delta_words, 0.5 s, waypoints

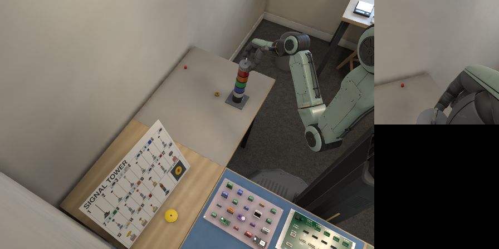R 249 912 876, -42 90 -8, -19 0 98, 30, tips 20 22 148, 19 88 150, 8 54 76, -13 51 67. Base. Camera 1178, -1 85 52, 100 1 0

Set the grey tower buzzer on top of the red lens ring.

R down 2 near 1 tipright 1 open 50t500466500i500536498m500498512r500497512
